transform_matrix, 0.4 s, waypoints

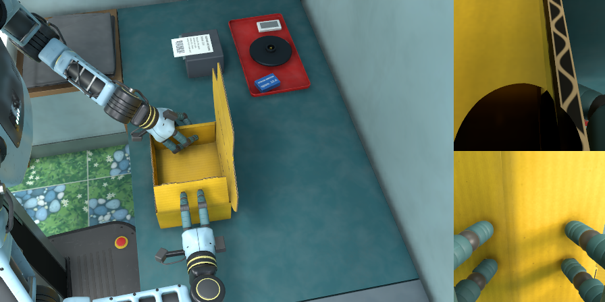R 389 -138 103, 9 98 -19, 2 19 98, 57, tips 19 -37 131, 19 37 131, -19 37 131, -19 -37 131. L 425 101 35, 64 -4 -77, 10 99 4, 4, tips 19 10 128, 19 -9 127, -19 -9 128, -19 11 130. Base. Camera 346 -615 1022, 14 54 -83, 97 -26 -1
right matrix: -0.995 0.017 0.093 0.389 0.095 0.189 0.977 -0.138 -0.001 0.982 -0.189 0.103; gripper: 0.057; thumb: 0.019 -0.037 0.131; index: 0.019 0.037 0.131; middle: -0.019 0.037 0.131; ring: -0.019 -0.037 0.131
left matrix: -0.761 0.101 0.641 0.425 0.101 0.994 -0.037 0.101 -0.641 0.037 -0.767 0.035; gripper: 0.004; thumb: 0.019 0.010 0.128; index: 0.019 -0.009 0.127; middle: -0.019 -0.009 0.128; ring: -0.019 0.011 0.130
base: 0.000 0.000 0.000

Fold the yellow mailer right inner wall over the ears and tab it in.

right matrix: -0.995 0.044 0.092 0.392 0.101 0.526 0.844 -0.124 -0.011 0.849 -0.528 0.100; gripper: 0.058; index: 0.019 0.036 0.131
left matrix: -0.731 0.093 0.676 0.426 0.096 0.995 -0.032 0.102 -0.676 0.041 -0.736 0.025; gripper: 0.000; thumb: 0.019 -0.004 0.121; index: 0.019 0.009 0.116; middle: -0.019 0.014 0.115; ring: -0.019 -0.016 0.114
